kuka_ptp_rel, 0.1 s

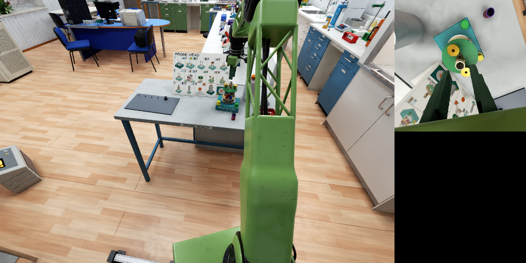R joints 16 39 81 0 60 115, 918 -246 212, 0 0 -100, -76 65 0, 32. Torso joints 633. Base. Camera 20 176 679, 71 -16 -69, -22 -97 0

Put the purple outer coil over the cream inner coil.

PTP_REL {A1 0.04, A2 0.02, A3 -0.01, A4 0.03, A5 0.00, A6 -0.06}
SET_base({forward -0.1, left -0.4, turn_left -0.06})
